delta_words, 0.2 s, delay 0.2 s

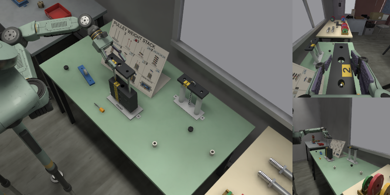R -148 1062 949, 62 43 -66, -73 -2 -68, 54. Base. Camera 1418, -1 82 57, 100 1 0

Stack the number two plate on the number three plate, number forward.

R right 1 down 16 near 3 tipaway 0 close 10 B500500500
